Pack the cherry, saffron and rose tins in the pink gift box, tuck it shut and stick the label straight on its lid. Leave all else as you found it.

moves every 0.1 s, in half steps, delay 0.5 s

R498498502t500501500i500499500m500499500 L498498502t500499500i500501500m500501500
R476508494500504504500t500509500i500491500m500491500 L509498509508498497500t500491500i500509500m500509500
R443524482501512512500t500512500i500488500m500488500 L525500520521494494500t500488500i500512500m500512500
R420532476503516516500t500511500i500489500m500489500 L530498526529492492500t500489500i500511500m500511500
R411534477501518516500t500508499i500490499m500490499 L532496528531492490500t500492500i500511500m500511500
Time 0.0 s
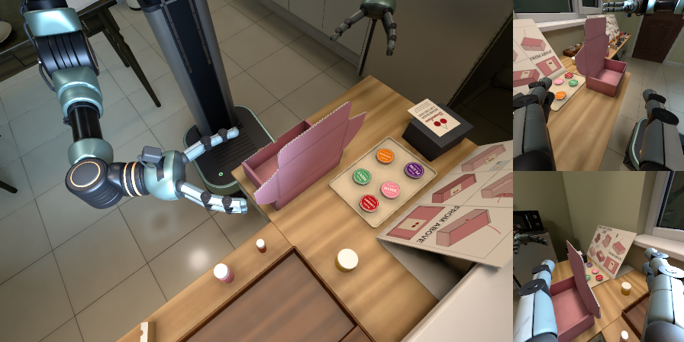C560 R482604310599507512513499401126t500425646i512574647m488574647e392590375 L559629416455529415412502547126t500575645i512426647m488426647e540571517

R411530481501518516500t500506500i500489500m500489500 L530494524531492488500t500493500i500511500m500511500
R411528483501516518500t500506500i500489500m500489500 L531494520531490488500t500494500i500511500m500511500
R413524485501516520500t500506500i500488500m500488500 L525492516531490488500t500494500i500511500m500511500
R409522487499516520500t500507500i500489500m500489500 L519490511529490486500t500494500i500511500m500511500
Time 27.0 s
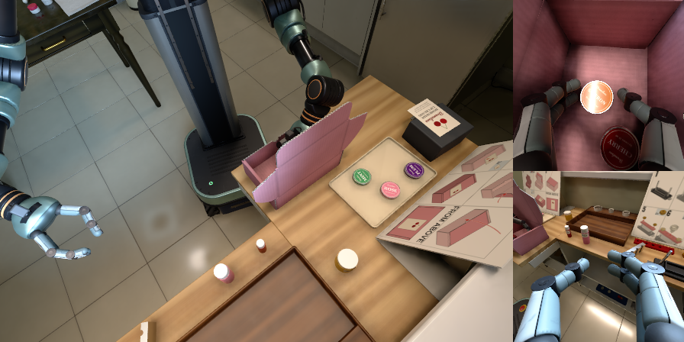C560 R398639290584542464461498408026t500478645i512521647m488521647e335603388 L507678350459579454435510575056t500537645i512466646m488462647e506620452

L520410522500498500500
L532428528500494500500
L549452538500488500500
L565474549500484502500
L574488556498482502500
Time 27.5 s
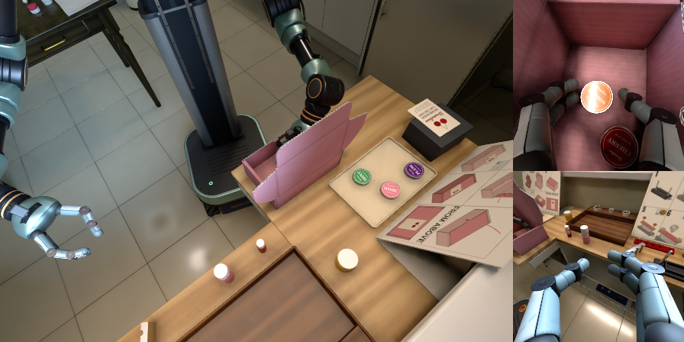C560 R398639290584542464461498408026t500478645i512521647m488521647e335603388 L507677350459579454435510575057t500537645i512464646m488463646e507620453

L580492558498480502500
L582496560498480500500
L582496560498480500500
L580498554498480500500
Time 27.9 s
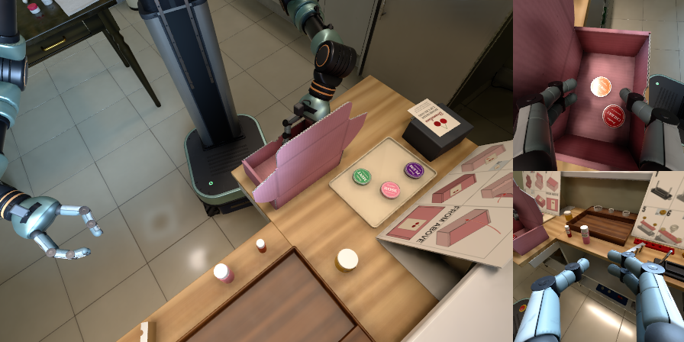C560 R398639290584542464462498408026t500478645i512521647m488521647e335603388 L514659356462580452431510572062t500540645i512461646m488461646e519615462

L581498548498478500500
L578500530498478500500
L575504510498478500500
L571508487498478500500
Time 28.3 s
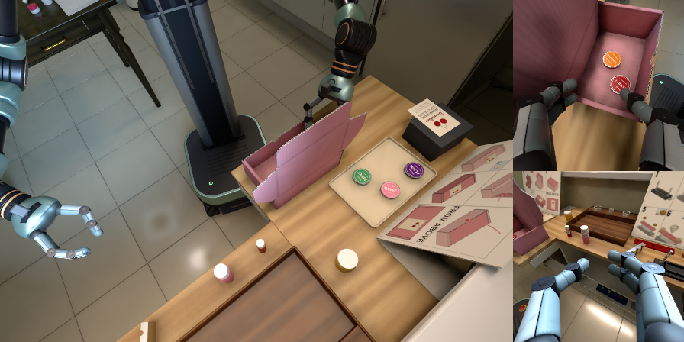C560 R398639290584542464462498408026t500478645i512521647m488521647e335603388 L532658368469579447421510561062t500540645i512461646m488461646e541598477

L570510469498478500500
L568512451500476500500
L561514436500476500500
L550516427498478500500
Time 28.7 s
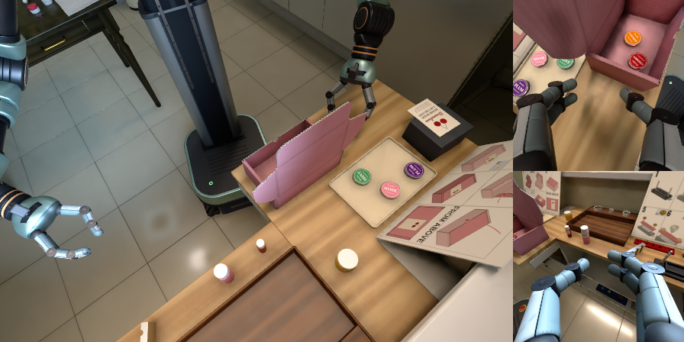C560 R398639290584542464462498408026t500478645i512521647m488521647e335603388 L549657378478578442413511548062t500540645i512461646m488461646e557574482

L538516419498478498500
L521514413500480498500
L505512410500482498500
L495510407500484500500
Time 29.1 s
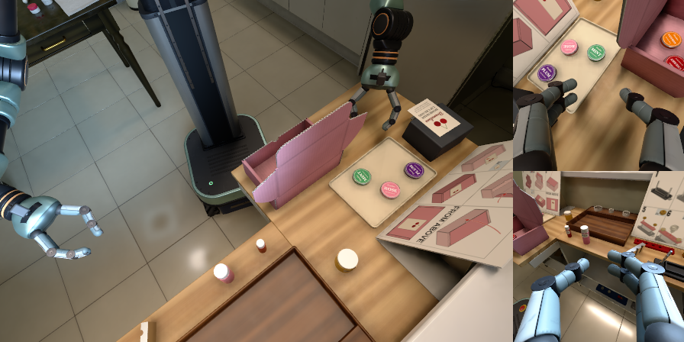C560 R398639290584542464461498408026t500478645i512521647m488521647e335603388 L564660373486578438407510534062t500540645i512461646m488461646e554583478

L490508417500488500500
L492504445500492498500
L496500478
L498498498
